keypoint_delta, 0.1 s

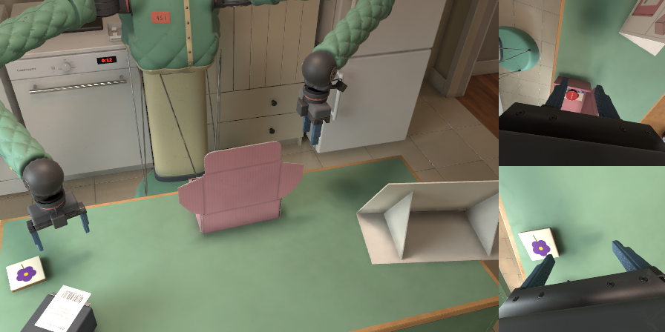R -455 998 856, 0 100 0, 85 0 53, 108. L 194 844 1113, 0 100 0, 30 0 -95, 50. Base. Camera 1092, 2 66 75, 100 -3 0

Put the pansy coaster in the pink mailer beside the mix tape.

R439509463502500495495501506 L500500500499500500499500500 B500500500
